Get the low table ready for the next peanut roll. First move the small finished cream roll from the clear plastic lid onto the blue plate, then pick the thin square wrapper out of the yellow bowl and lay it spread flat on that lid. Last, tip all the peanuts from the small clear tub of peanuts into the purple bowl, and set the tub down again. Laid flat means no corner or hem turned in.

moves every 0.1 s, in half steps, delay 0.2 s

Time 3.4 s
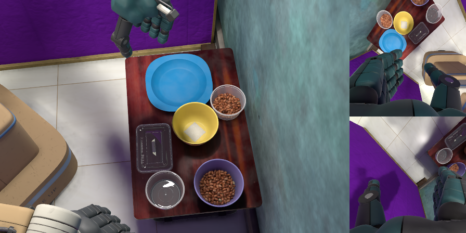C564 R452728282500600501563500577156t500404681i543593684m514593684r486593684l457593684e373681301 L475718416499600501438500421053t500559682i543480688m514480688r486480688l457480688e431632484

L463532450500432498500i500512495m500512495r500512495l500512495
L461550446500422500500i500509495m500509495r500509495l500509495
L463566446498412502500t500499500i500506496m500506496r500506496l500506496
R496496501 L467578451498408500500i500505496m500505496r500505496l500505496
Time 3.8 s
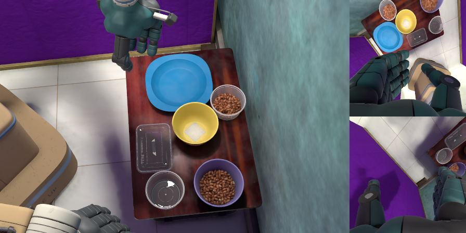C564 R452728282500600501563500577156t500404681i543593684m514593684r486593684l457593684e373682301 L469725406499600500482500402031t500552680i543496681m514496681r486496681l457496681e434665480

L468586455500404500500i500504496m500504496r500504496l500504496
L471586458500404500500i500504496m500504496r500504496l500504496
L473590462500404500500i500504496m500504496r500504496l500504496
L474592467500406500500i500504496m500504496r500504496l500504496
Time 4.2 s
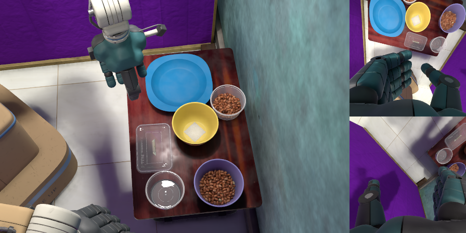C564 R452728282500600501563500577156t500404681i543593684m514593684r486593684l457593684e373682301 L463744396500600499552499415025t500552680i543501676m514501676r486501676l457501676e425700466

L477592469500406500500i500504496m500504496r500504496l500504496
L479594470500404500500i500504496m500504496r500504496l500504496
L481596470500412500500i500503496m500503496r500503496l500503496
L481594472500426500500i500503496m500503496r500503496l500503496
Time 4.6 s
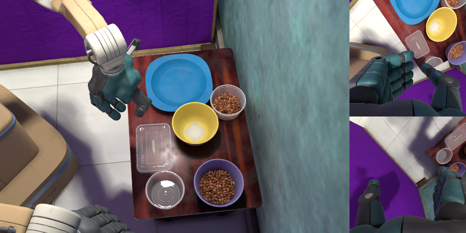C564 R452728282500600501563500577156t500404681i543593684m514593684r486593684l457593684e373682301 L458765388500600500596500472020t500552680i543506672m514506672r486506672l457506672e410721451

L484576479500454498500
L490552488498484498500
L495526495498498498500
L496508499
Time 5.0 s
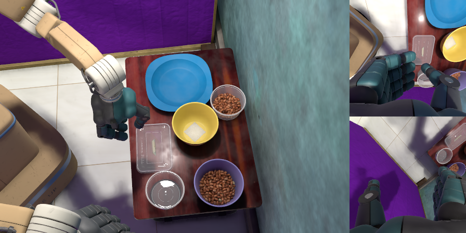C564 R452728282500600501563500577156t500404681i543593684m514593684r486593684l457593684e373681301 L455783383500600500600500509017t500552680i543509668m514509668r486509668l457509668e398729442

hold
L500496500
hold
R496506499e505500497 L498504500e507506495
R496522501e505518497 L498520502e507520497
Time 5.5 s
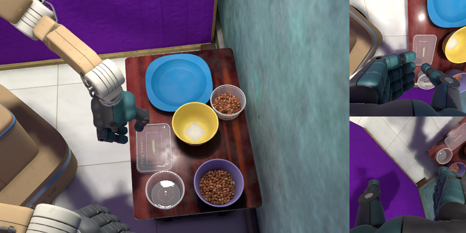C564 R452728282500600501563500577156t500404681i543593684m514593684r486593684l457593684e373681301 L455784383500600500600500508017t500552680i543509668m514509668r486509668l457509668e397729441

R496540501e507538495 L498536502e507534497
R496548501e507546495 L498546502502500500500e507542497
R496548501e507548495 L498546502e507542497
R496540501500500500500e507544495 L498540500500500500500e508540500
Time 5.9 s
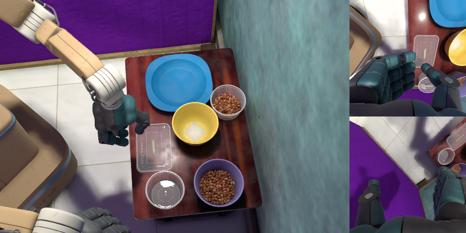C564 R451737282500600501563500577156t500404681i543593684m514593684r486593684l457593684e373691301 L454793383500600500600500508017t500552680i543509668m514509668r486509668l457509668e397736442

R496534501e509542494 L498536500e510538500
R498532500e509542494 L498534500e510538500
R498534500e509544494 L500534500e510538500
R498526500e509542494 L500526498e514536503
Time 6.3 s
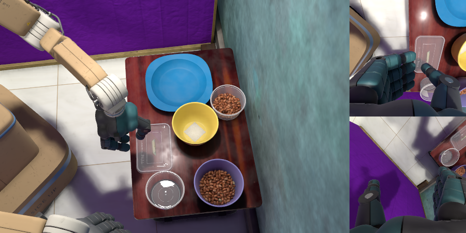C564 R451747282500600501563500577156t500404681i543593684m514593684r486593684l457593684e374703301 L454802384500600500600500508017t500552680i543509668m514509668r486509668l457509668e398745443

Re510532492 L501512496498500500500e518532501
Le512514500
hold
L500496502
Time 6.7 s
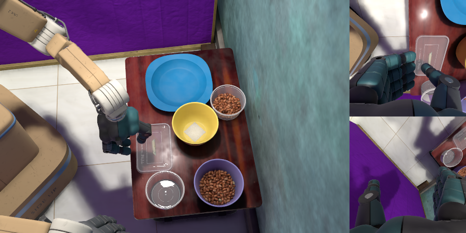C564 R452750282500600501563500577156t500404681i543593684m514593684r486593684l457593684e375711300 L455806383500600500600500508017t500552680i543509668m514509668r486509668l457509668e400751444

R496502501500500500500
hold
L500498500490510500500
L504496499467530500500
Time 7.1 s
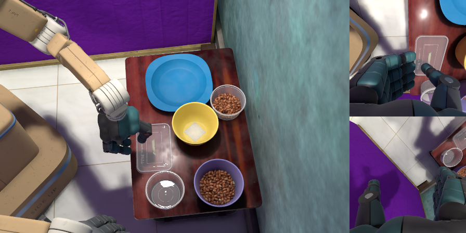C564 R452750282500600500563500577156t500404681i543593684m514593684r486593684l457593684e375711300 L455806383500600499600500508017t500552680i543509668m514509668r486509668l457509668e400750444

L510494502451540501500
L511494504445538500500
L511494504443528497500
L511490508442516495500
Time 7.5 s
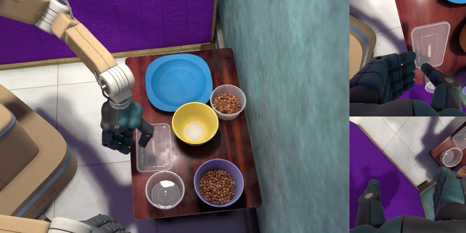C564 R452750282500600500563500577156t500404681i543593684m514593684r486593684l457593684e375711300 L456806383496595469599499483017t500552680i543509668m514509668r486509668l457509668e404740464

L512486510441504489500
L513484515442494485500
L513482517446482482500
L513482517449472478500
